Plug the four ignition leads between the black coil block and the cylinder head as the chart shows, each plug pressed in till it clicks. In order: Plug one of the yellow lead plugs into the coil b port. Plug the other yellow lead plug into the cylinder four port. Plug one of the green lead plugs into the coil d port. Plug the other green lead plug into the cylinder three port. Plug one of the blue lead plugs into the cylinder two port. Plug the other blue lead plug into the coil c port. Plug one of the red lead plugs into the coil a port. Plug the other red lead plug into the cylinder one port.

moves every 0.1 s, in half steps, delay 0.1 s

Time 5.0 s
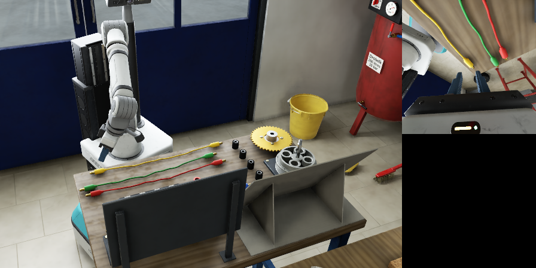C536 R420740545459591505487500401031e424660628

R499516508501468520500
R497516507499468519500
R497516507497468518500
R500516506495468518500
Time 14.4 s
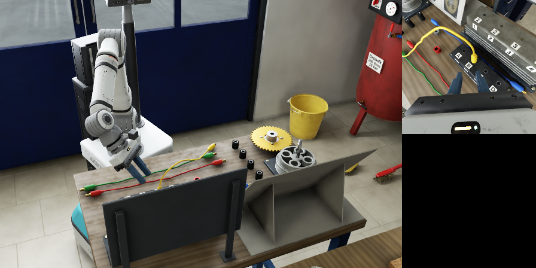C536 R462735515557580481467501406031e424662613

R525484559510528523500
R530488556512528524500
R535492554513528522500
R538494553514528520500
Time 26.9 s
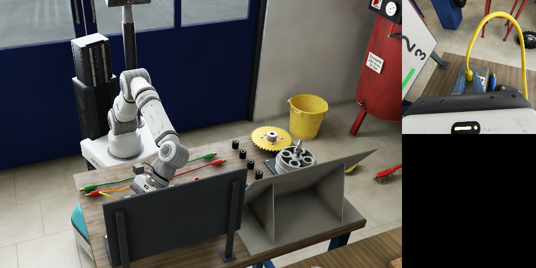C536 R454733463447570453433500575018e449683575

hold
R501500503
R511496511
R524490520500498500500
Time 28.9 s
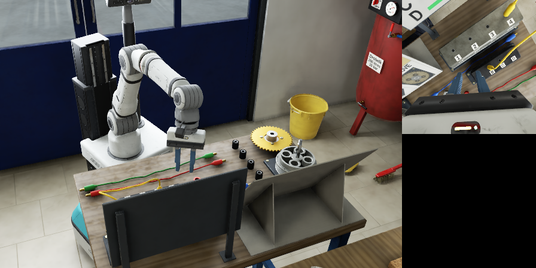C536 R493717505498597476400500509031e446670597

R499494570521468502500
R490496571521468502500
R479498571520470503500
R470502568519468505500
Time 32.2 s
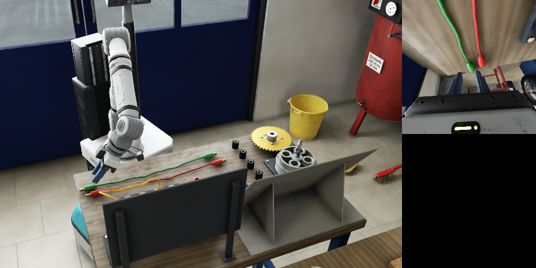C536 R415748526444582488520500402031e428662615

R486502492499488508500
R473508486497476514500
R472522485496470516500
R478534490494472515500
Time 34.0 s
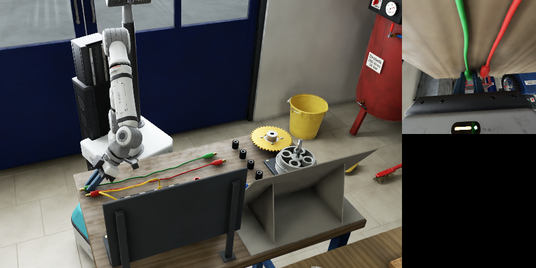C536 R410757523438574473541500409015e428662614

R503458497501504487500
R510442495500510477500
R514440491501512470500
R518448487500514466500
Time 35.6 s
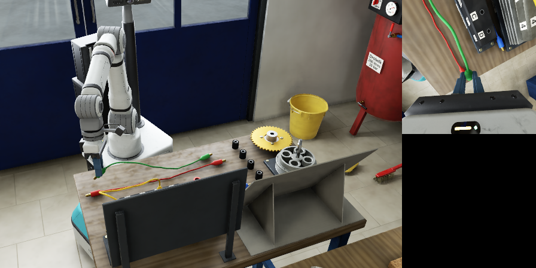C536 R425733514510598483498483402015e422662616

R530494484500514466500
R531496480500514466500
R533500476500512466500
R536502473500512466500
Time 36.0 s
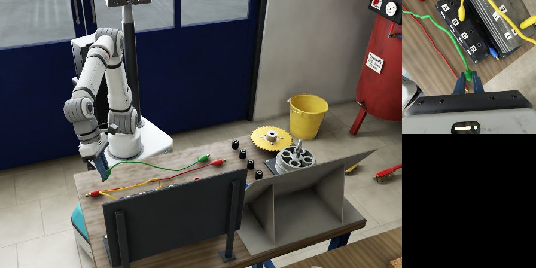C536 R431732511532593481484485402015e421662613

R539502472500514466500
R541504471500514466500
R543508467500514466500
R544514463500514468500
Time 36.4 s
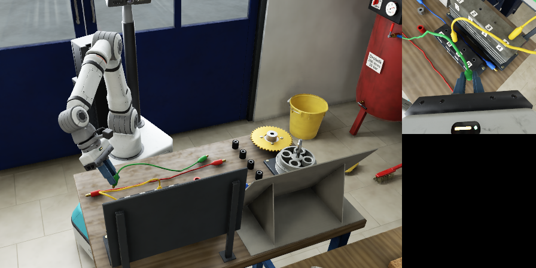C536 R440732504552582477471491405015e420663608

R544516463499512470500
R534514472500508477500
R522510483499506485500
R510504491
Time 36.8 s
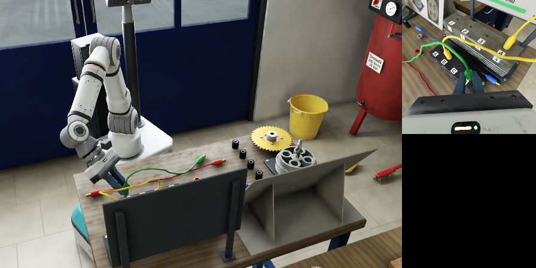C536 R448735497566569472462499408015e419665601

hold
R500500500501500498500
hold
hold
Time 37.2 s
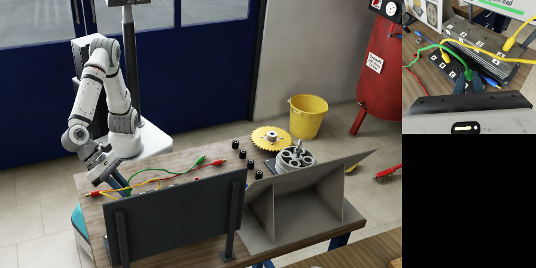C536 R450736496568567470460500408015e419666600

hold
R503502499
R507506498501500503500
R505510498
R503512499
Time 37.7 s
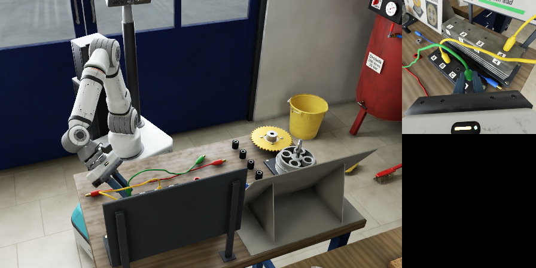C536 R450737496568567471460500408015e420666600

R500514500
R500518500
R500520500
R500520500
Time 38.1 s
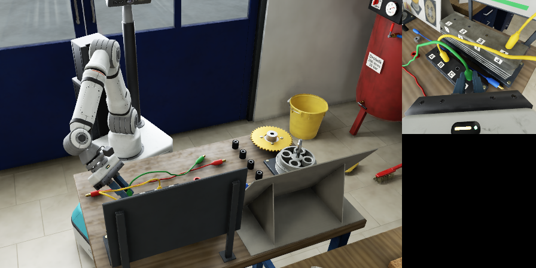C536 R451740495567568471460500408015e420666599

R502526501501500503500
R502524501
R503526499
R503528499
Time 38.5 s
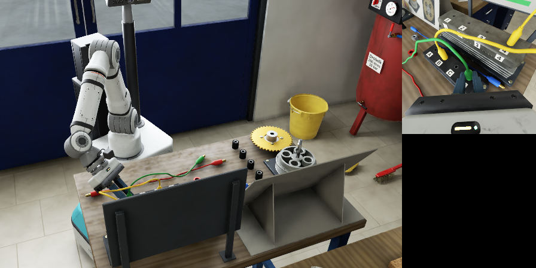C536 R451742496567567470460499408015e419667598

R503522499504498506500
hold
R503514499
R500508500501500503500
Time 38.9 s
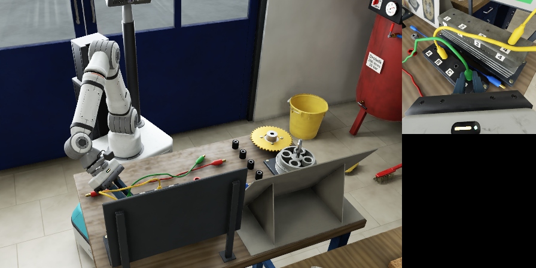C536 R451743495567568471461499408015e419667597

R500502500502500501500
R500496500500500500500
hold
hold
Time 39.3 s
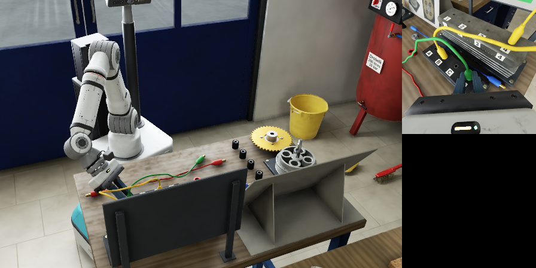C536 R451743495568568471461500408015e419667598

R500496500500500500516
hold
hold
hold
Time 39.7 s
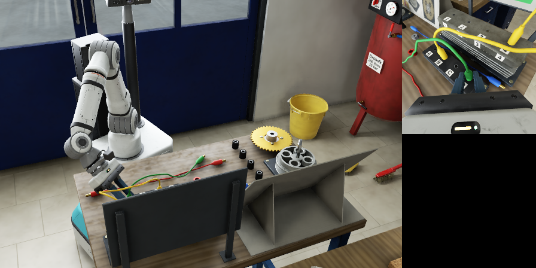C536 R451743495567568471461500408025e419667598

R497500501
R487496506
R473490513500502500500
R457484522502508505500
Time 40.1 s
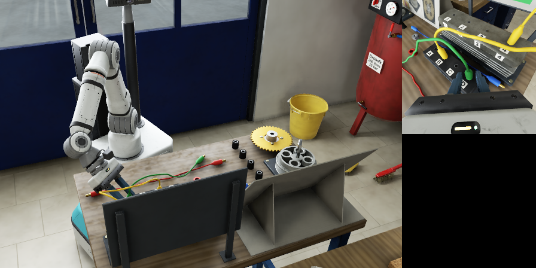C536 R450743496567568471461500408031e419667598

R450480530505514510500
R455476540507522515500
R467476552512528520500
R490476558514530520500
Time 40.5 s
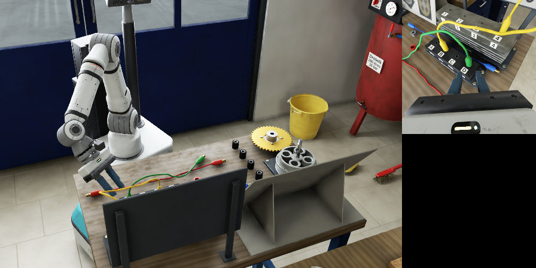C536 R440738502560573467451500413031e419663608

R513480561514530520500
R532486557516530519500
R541488554517530517500
R547492550519530518500
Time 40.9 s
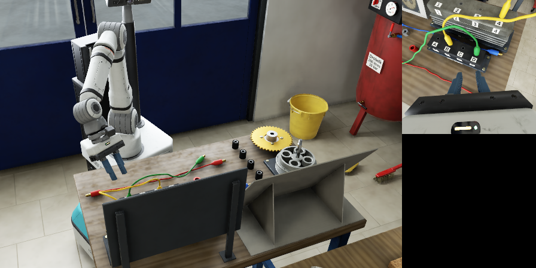C536 R442734515540584464433500426031e423660626

R550492549520530516500
R551494545520530514500
R554496544523530513500
R556498543523530513500
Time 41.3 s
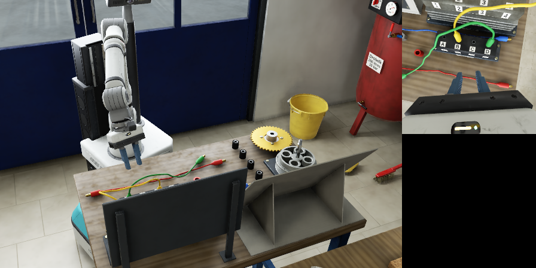C536 R452733525521593469418500442031e423660633

R556500543524530511500
R554502542524530509500
R555504540524530509500
R558506539525528507500
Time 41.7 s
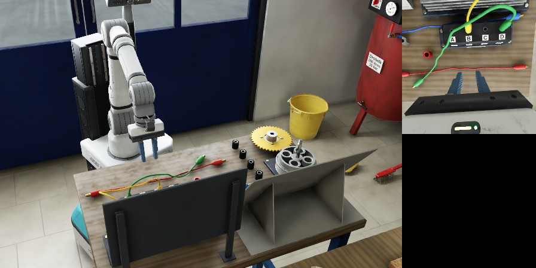C536 R464732535506598483408499462031e425660630

R560508540528528506500
R558510539528528504500
R558512539527528502500
R556512539527528502500
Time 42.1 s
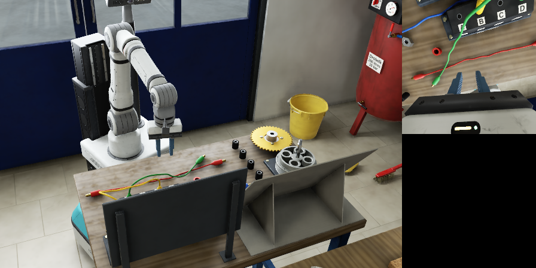C536 R476734543499600501402499482031e430661621

R557516537528528500500
R557520535529528498500
R558522533527528497500
R556528532527528497500
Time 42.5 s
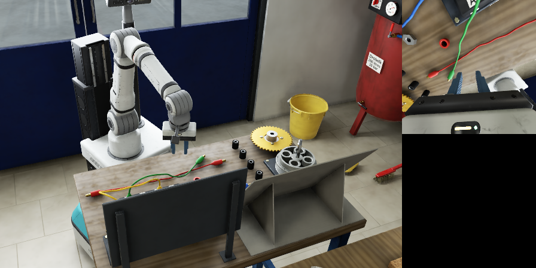C536 R487737550500598519400499501031e437663614

R553532529527528496500
R546532524528528494500
R540530519527526491500
R527522513523522491500
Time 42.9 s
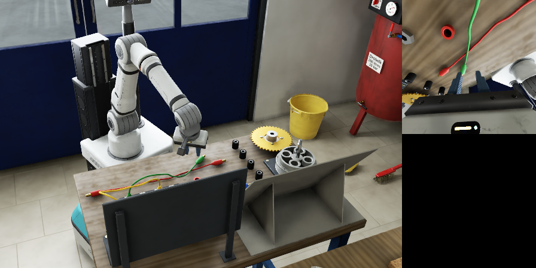C536 R499743557507592537402499522031e442666607

R514514508515518493500
R505508504508510497500
hold
hold
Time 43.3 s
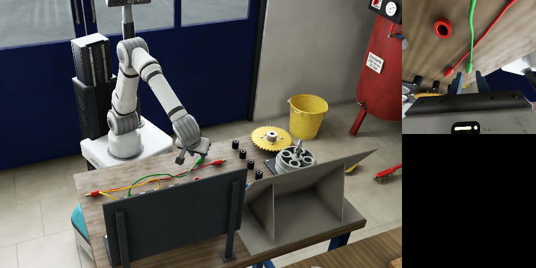C536 R504747559518586548407499536031e444667603

R500498500
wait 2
R504502517510510495500
R510508530519522490500
R508524529521526489500
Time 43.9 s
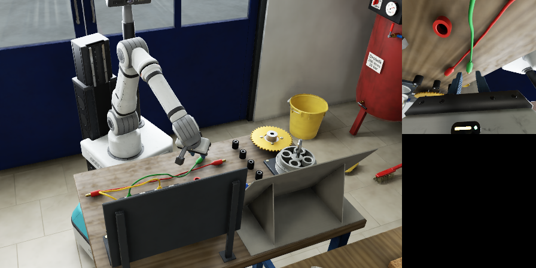C536 R505747561521584550408500539031e443667604

R505536521521524489500
R504538512514516492500
R501532503
R500522500
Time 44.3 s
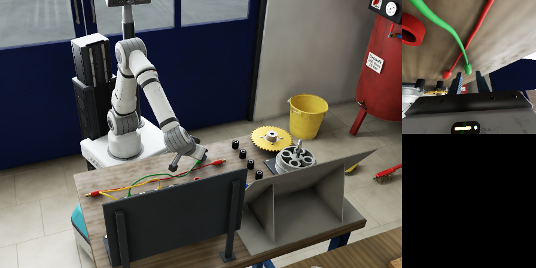C536 R506754565536574557416500554031e442667602

R500512500
R499506502
hold
hold
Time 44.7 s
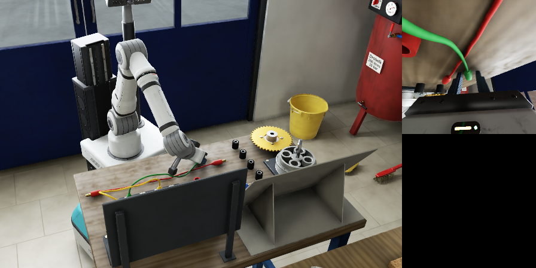C536 R506757565536574556416500554031e443667601

R500502500500500500469
hold
hold
hold
hold
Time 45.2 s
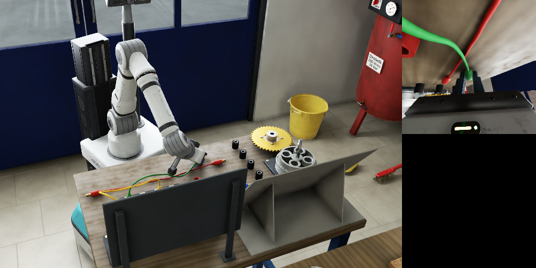C536 R506757565536574557416500554016e443668601

hold
R501490498497500501500
R500470496494500504500
R495446485486500509500
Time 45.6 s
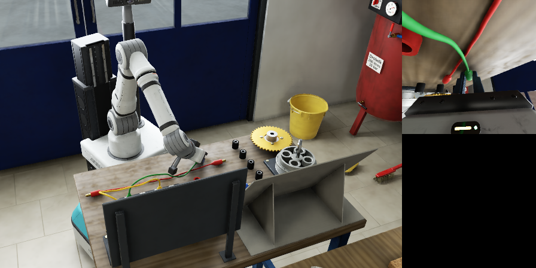C536 R506756565536575556416500554015e443667602

R488432465475500514500
R485434449471500519500
R484442440471500521500
R485452434469500520500
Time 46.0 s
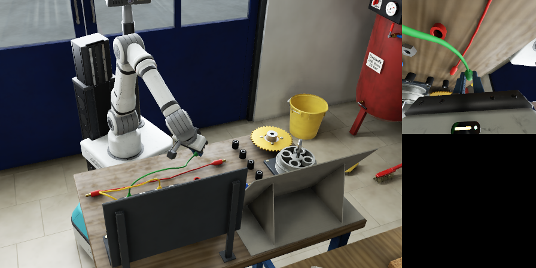C536 R504742557526587541416500554015e440665607

R484458430469500518500
R486462424469500518500
R488466418469502520500
R489468417469502520500
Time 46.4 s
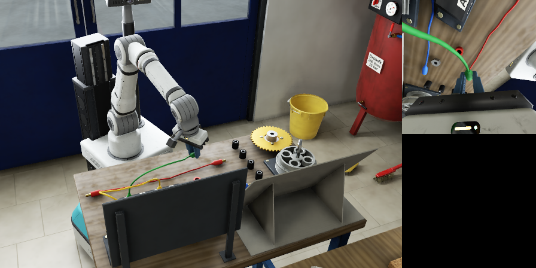C536 R501734543515596523416500554015e441666606

R490468415469500520500
R489472412469500520500
R489474410469500520500
R486476409469500520500
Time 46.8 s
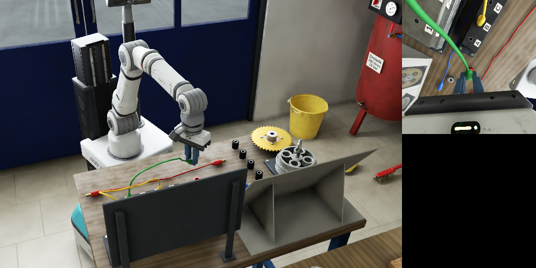C536 R498727522498600498416499555015e446668601

R483480410469500520500
R478484412467500519500
R471486414467500519500
R463490417469500520500
